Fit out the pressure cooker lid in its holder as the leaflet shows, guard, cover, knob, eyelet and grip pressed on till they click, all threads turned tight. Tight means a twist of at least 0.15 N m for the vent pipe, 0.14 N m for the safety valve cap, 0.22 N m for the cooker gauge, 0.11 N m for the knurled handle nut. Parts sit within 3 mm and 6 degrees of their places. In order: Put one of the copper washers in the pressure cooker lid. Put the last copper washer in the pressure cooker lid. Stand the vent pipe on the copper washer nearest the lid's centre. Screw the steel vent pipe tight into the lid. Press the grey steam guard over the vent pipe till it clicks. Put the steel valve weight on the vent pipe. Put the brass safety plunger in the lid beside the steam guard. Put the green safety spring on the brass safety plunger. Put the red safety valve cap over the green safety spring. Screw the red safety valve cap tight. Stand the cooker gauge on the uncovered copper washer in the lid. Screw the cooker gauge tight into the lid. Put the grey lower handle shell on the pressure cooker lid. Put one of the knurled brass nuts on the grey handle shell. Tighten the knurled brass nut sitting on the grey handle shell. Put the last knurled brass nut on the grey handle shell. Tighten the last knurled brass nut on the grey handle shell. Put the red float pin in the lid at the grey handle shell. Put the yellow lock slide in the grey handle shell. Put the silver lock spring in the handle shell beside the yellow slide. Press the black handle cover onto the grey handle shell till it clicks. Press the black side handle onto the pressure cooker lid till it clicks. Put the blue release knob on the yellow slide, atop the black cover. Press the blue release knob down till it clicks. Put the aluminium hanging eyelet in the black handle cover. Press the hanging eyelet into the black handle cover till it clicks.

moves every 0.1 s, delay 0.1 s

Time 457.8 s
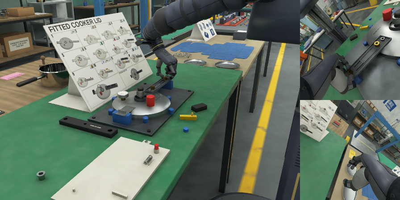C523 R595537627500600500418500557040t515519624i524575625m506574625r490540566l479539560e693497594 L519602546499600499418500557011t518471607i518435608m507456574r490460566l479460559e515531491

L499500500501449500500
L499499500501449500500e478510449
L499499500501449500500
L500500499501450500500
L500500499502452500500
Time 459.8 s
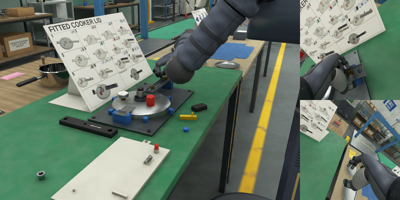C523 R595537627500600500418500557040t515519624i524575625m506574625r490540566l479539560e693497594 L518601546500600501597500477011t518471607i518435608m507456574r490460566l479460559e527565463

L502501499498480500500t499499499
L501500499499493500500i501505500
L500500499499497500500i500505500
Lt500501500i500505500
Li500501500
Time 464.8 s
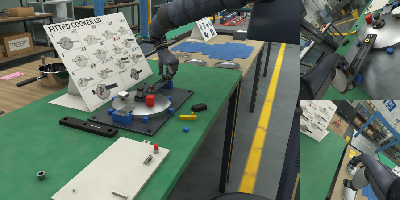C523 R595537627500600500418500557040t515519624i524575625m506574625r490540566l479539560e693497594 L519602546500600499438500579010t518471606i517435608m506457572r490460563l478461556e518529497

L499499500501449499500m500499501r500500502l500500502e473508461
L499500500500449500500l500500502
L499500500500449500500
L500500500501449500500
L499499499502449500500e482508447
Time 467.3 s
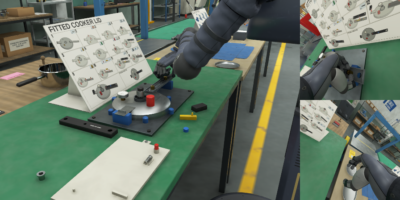C523 R595537627500600500418500557040t515519624i524575625m506574625r490540566l479539560e693497594 L518602546500600500598500522008t518470606i518438608m506456574r490460566l479461559e533565472

Li500505500
Lt500499500i500501500
Lt501492497i501506496m500500499r500500499l500500499
Lt501486494i502511492m500500497r500500497l501500497
Lt502484492i503515490
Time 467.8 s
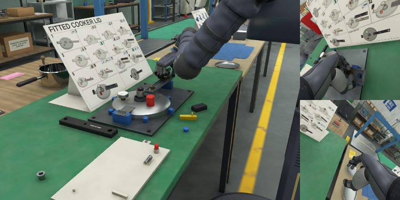C523 R595537627500600500418500557040t515519624i524575625m506574625r490540566l479539560e693497594 L518602546500600500597500525005t518469606i519442608m506456574r490460566l479461559e533565472

Lt501486493i503514491m500500497r500500497l501499497
L500500499500512500500t501492495i502510494m500500497r500500497l501499498
L499500500500533500500t501494496i502508495m500500497r500500497l500500498e476496474
L499500500500548500500t501493496i502510494m500500497r500500497l500500498
L499500500500552500500t501491495i502511493m500500497r500500497l500500498
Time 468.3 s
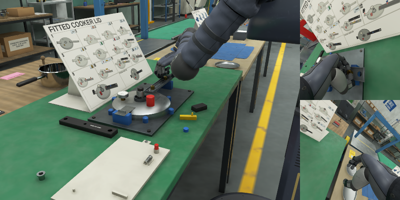C523 R595537627500600500418500557040t515519624i524575625m506574625r490540566l479539560e693497594 L518602546500600500600500502004t518467606i518441608m506456569r490460561l479460555e528564467

L499500500500553500500t501489494i502513492m500500497l500499498e464481461
L499500500500553500500t501487493i503515491m500500497r500499498l500499498
L499501500500553499500t501485491i504517489m500500497
L499501500500553499500t501484490i504518488m500499498r499499498l500499499e469468477
L499501500500550499500r499499499l500499499
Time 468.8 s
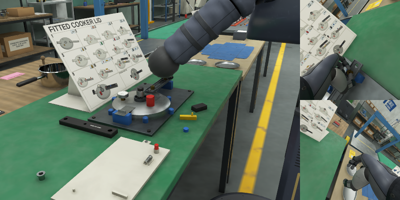C523 R595537627500600500418500557040t515519624i524575625m506574625r490540566l479539560e693497594 L518602546499600499554499416004t518467607i518441608m506456564r491459558l479459552e510553447

L499501500500544499500
L499501500501541499500r500498499
L498501500501539499500
L498501500500537500500e491478516
L498501500500536500500
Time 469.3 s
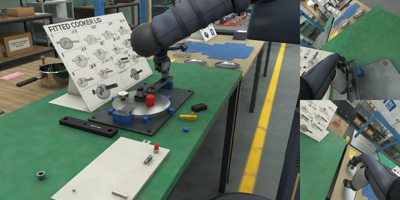C523 R595537627500600500418499557040t515519624i524575625m506574625r490540566l479539560e693497594 L518602546500600499480499402004t517467606i519441608m506455563r490458556l478458551e499537447

L498501500500539500500
L498500501500543499500
L498501501500546499500
L499501501500550500500
L499501500499552500500
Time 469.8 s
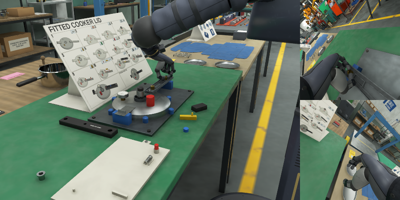C523 R595537627500600500418499557040t515519624i524575625m506574625r490540566l479539560e693496594 L519602547500600500413500451004t519467606i518441608m506455563r490457556l478458551e501535462

L499501500499553500500e521489554
L499501499499539500500
L499500499499518500500
hold
hold
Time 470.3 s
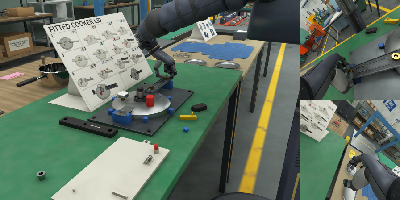C523 R595537627500600500418500557040t515519624i524575625m506574625r490540566l479539560e693497594 L519602547500600500403500523003t522466606i518442608m506455563r490457556l478458551e508531483

L499500499500501500500
L499500499499510500500
L499500499499519500500t496485491i504518487
L499500499500522500500
L499500499500521500500
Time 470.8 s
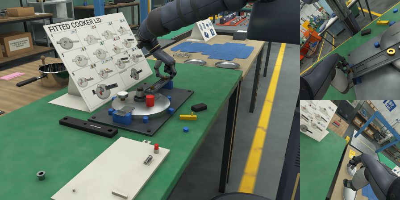C523 R595537627500600500418500557040t515519624i524575625m506574625r490540566l479539560e693497594 L519602547500600500407500538003t522466606i518441608m506455563r490457556l478458551e511531487

L499500499500514500500
hold
L498500500
hold
Lt494485491i504519486
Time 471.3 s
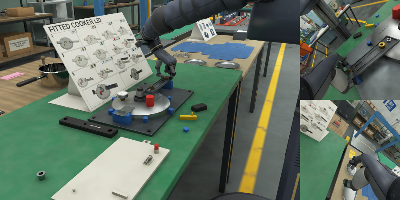C523 R595537627500600500418500557040t515519624i524575625m506574625r490540566l479539560e693497594 L519602546500600500417500555003t522466606i518441608m506455563r490457556l478458551e514530492

L498500500500502501500
L498500500500510501500
L498500500500519500500
L498500500500522500500
L498501500500522500500e509493512
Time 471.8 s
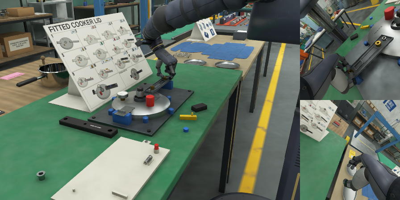C523 R595537627500600500418499557040t515519624i524575625m506574625r490540566l479539560e693497594 L519602546500600500426500567003t522466606i518441608m506455563r490457556l478458551e516529494

L498501500500514500500
hold
hold
L499500500500500500500t493485491
hold
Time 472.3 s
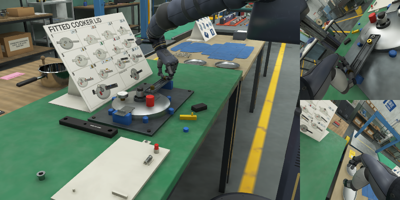C523 R595537627500600500418499557040t515519624i524575625m506574625r490540566l479539560e693497594 L519602546500600500440500580003t522466606i518441609m506455563r490457556l478458551e518528497

hold
L500501501
L500500500
hold
hold
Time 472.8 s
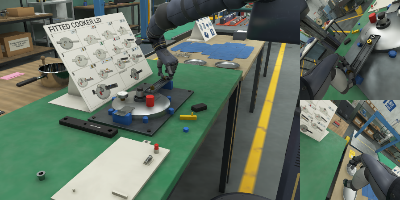C523 R595537627500600500418500557040t515519624i524575625m506574625r490540566l479539560e693497594 L519602546500600500440500580004t521467606i519441609m506455563r490457556l478458551e517528496

hold
L500500500500500500500
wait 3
Lt493485491i504520485
Lt497492496i502512493
Lt499499500i500501500
Lt500501500i500499500
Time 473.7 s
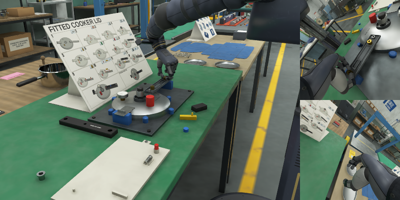C523 R595537627500600500418500557040t515519624i524575625m506574625r490540566l479539560e693497594 L519602545500600500439500580004t520467606i518441609m506455563r490457556l478458551e517528496

Lt500503501i500497500
Lt500504500i500496500
Lt500505500i500496500
Lt499502499i499496499m500501503r500501502l500501502
Lt498500500m500501507r500501504l500501503
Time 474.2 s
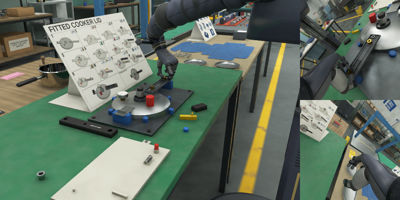C523 R595537627500600500418500557040t515519624i524575625m506574625r490540566l479539560e693497594 L519602546500600500440500580011t520472607i518437609m506455563r490457556l478458551e517528496

Lm500501507r500501503l500501503
Lm500500506r500502506l501502505
Lt499500500i500501500m500500504r500501505l501501504
Li500501500m500500503r500501505l500500503
Lm500500502r500500502l500500502
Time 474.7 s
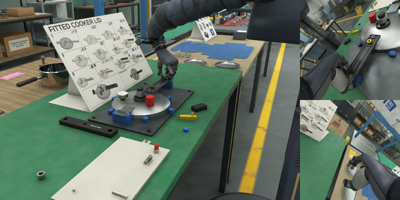C523 R595537627500600500418500557040t515519624i524575625m506574625r490540566l479539560e693497594 L519602546500600500440500580011t518471607i517435608m506457572r490460564l479461557e517528496

L500497500500501500500r500500502l500500502
L500490502m500500501
L500483502
L500480501
L500481500
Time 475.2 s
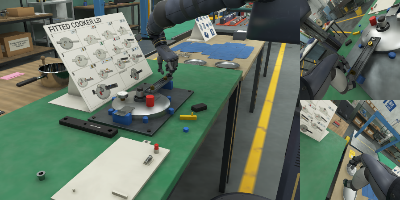C523 R595537627500600500418500557040t515519624i524575625m506574625r490540566l479539560e693497594 L519597546500600500441500580010t518471607i517435608m506457574r490460566l478461559e516526496

L500485500
L500490500
hold
hold
hold
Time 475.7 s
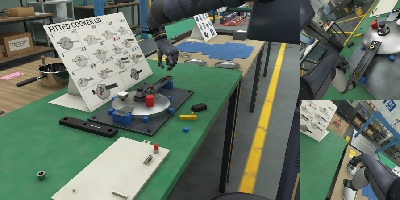C523 R595537627500600500418500557040t515519624i524575625m506574625r490540566l479539560e693497594 L519591546500600500441500580010t518471607i517435608m506457574r490460566l478460559e514523495

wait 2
Lt500502503i500497505m500500503
Lt500511513i499486514m499498518
Lt500526518i501472517m498479541
Lt499535513i503468511m500446546
Lt499528504i505478503m501446531
Lt497515499i506488499m502458510
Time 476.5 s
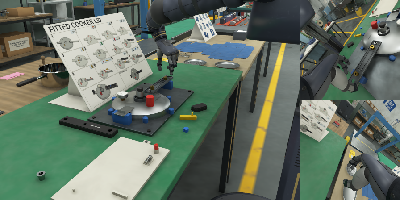C523 R595537627500600500418500557040t515519624i524575625m506574625r490540566l479539560e693497594 L519591546500600500441500580059t518496625i518407626m504437616r490460566l478460559e514523495

Lt498506498i504495499m501481500
hold
L500498499
L500489497500499500500
L499480493500496500500t500493502i500504501m500503500
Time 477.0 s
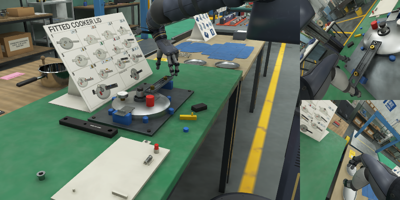C523 R595537627500600500418500557040t515519624i524575625m506574625r490540566l479539560e693497594 L519591546500600500441500580096t515511623i524396625m506394625r490460566l478460559e513523495

L496482477500487500500t500483502i500512501m500512500e472492467
L494489458500476500500
L493496448500470500500t500489500m500512500
L493502445500469499500t500492499i500507499m500512500
L494504445500468499500t500489499i500509499m500512500e478503423
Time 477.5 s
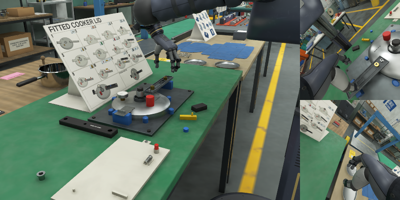C523 R595537627500600500418500557040t515519624i524575625m506574625r490540566l479539560e693497594 L517583531499600500418499558073t515495625i523408626m506406625r490460566l478460559e499521472

L494505446500468499500t500488500i500510500m500512500
L494505446500468499500t500489500i500511500m500512500
L494505446500468499500t500490500i500512500m500512500
L493504446500469499500t500491500i500512500m500512500
L493504446500469500500t499500500i500502500m500502500
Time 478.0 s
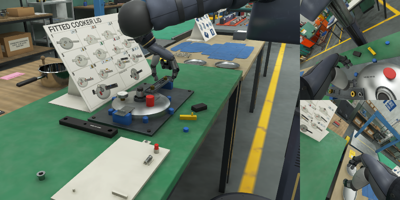C523 R595537627500600500418500557040t515519624i524575625m506574625r490540566l479539560e693497594 L514586501499600500400499500040t515480624i523424626m506425625r490460566l478460559e494522428

L494505446500469500500t501489498i500506499m500506498r500500498l501500499
L494505447500469499500t500497500i500505500m500503500r500501500l501500500
L494504447500469499500m500504500r500500501
L493504447500469500500t500495499i500503499m500503499r500500501
L493505446500469500500t501481494i499509497m500509496r500500497l500500498
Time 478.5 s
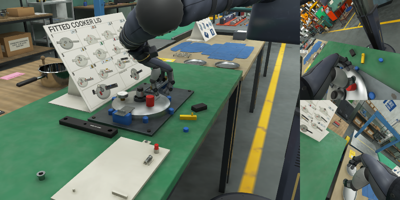C523 R595537627500600500418500557040t515519624i524575625m506574625r490540566l479539560e693497594 L512588474500600500414500448023t516471624i524433625m506433625r490460565l479461559e509512390

L494505446500469500500t500501500i501500500m500500501r499500500l500501500
L493504447500469500500i500498501m500497502r500500501
L494504447500469500500e538468476
L494505447500470500500l500500501
L493505449500470500500
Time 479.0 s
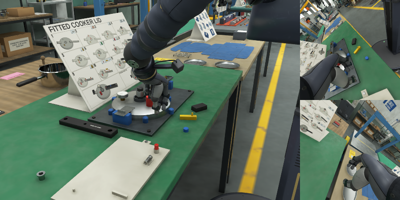C523 R595537627500600500418500557040t515519624i524575625m506574625r490540566l479539560e693497594 L508591441500600500465500406021t515471624i523435625m506435625r490460566l479461559e531492370

L494507454499473500500
L495510462500478500500
L497514476500487500500
L499515489499494500500
L499510497
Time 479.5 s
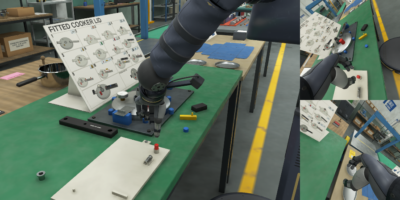C523 R595537627500600500418500557040t515519624i524575625m506574625r490540566l479539560e693497594 L506595419500600500508500400023t515472624i523435625m506434625r490460566l479461560e545487365

hold
hold
L501500500
hold
hold
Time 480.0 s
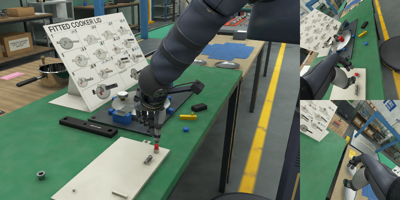C523 R595537627500600500418500557040t515519624i524575625m506574625r490540566l479539560e693497594 L506598417500600499510499401023t515472624i523435625m506434625r490460566l479461560e544488365

L500506500
L502512499
L501514499e499513499
L501514499
L500511500
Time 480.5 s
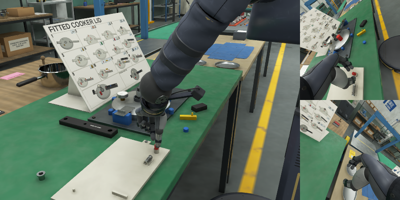C523 R595537627500600500418500557040t515519624i524575625m506574625r490540566l479539560e693497594 L506602417500600499510499401023t515472624i523435625m506434625r490460566l479461560e543491365

L500508500
L500505500
hold
hold
Lt500498500i500502500m500503500
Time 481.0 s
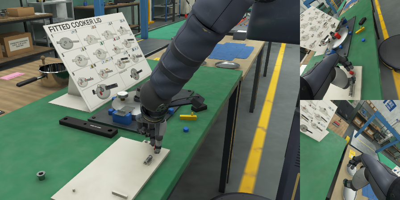C523 R595537627500600500418500557040t515519624i524575625m506574625r490540566l479539560e693497594 L506607417500600499510499401023t515472624i523435625m506434625r490460566l479461560e541494365

Lt500496500i500504500m500505500
Lm500505500
Lt500496500i500504500m500505500
Lt500497500i500504500m500505500
Lt500497500i500504500m500505500
Lt500497500i500504500m500505500
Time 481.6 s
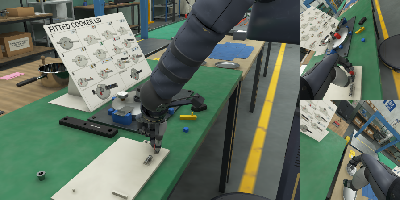C523 R595537627500600500418500557040t515519624i524575625m506574625r490540566l479539560e693497594 L506607417500600499510499401011t515467624i523440625m506441626r490460566l479461560e541494365

Lt499497500i500504500m500501499
Lt499496500i500505500m500500499
Lt500501500i500503500
Lt501497499i500501499m500505499r500500499l500500499
Lt501495498i499501498m500506498r500500497l501500498
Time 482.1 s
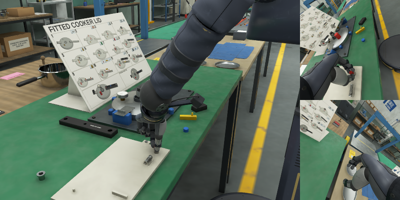C523 R595537627500600500418500557040t515519624i524575625m506574625r490540566l479539560e693497594 L506607417500600499510499401006t515465624i524445626m506442626r490460566l479461560e541494365

Ll501500497
Lt501494498i499502499r500500497
Li500503499m499506497r500500497l500500497
Lt501494498i500504499r500500497
Lr500500497l501499498
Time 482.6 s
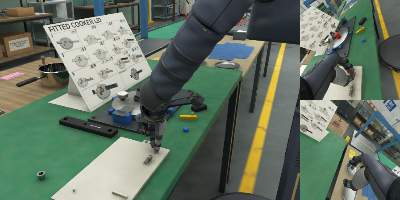C523 R595537627500600500418500557040t515519624i524575625m506574625r490540566l479539560e693497594 L506607417500600500510500401005t515463623i523444625m506443626r490460563l479461556e541494365

Lr500500497l501499498
Ll500499498e504503498
Lr500499497l500500498
Le509506496
Re500504501 Lt500497500i499501500m500505499l500499499e512509495
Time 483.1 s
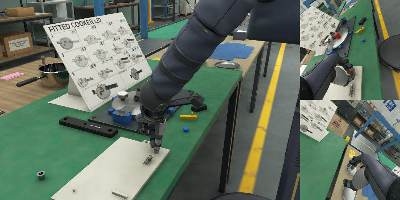C523 R595537627500600500418500557040t515519624i524575625m506574625r490540566l479539560e693497594 L506607417500600500510500401003t516463623i524445625m506444625r491460558l479460553e542495365

Re500498500 Lt500496499i499502499m500505498r499498500
L501498500r499498500e506502497
L501496500t500494498m500506497l500499500e508501497
L500492500r500499499e507498498
L501488500l500499499e507494498
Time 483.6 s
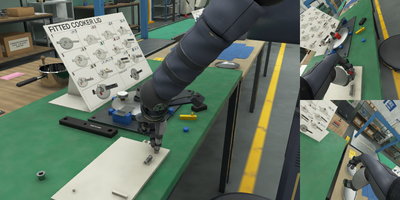C523 R595537627500600500418500557040t515519624i524575625m506574625r490540566l479539560e693497594 L506606417500600499510499401004t516463624i523445624m506444625r490458557l478459552e547498363

L500482502500499500500t500495499m500504499e508489498
L499477508501497500500e506485499
L499476524501494500500t500496499i500501500m500503499r500500501l501501501e498485502
L498479536500491500500r500501501e490485504
L498487535499491500500e483490507
